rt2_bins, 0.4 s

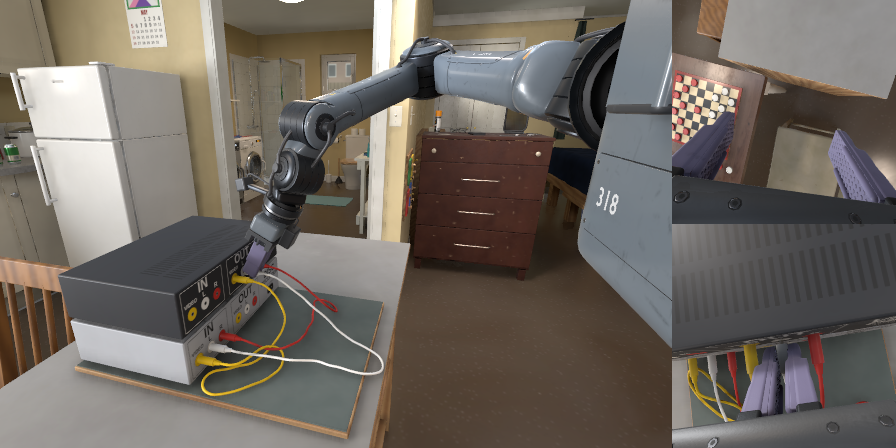R 538 -283 142, 46 0 -89, 1 -100 0, 10. L 509 403 403, 24 -23 -94, -97 -7 -23, 94. Base. Camera 228 250 428, 25 -91 -32, -96 -27 0

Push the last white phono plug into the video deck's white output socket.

0 132 128 129 128 126 128 254 128 128 128 128 128 128 0 128 128 128
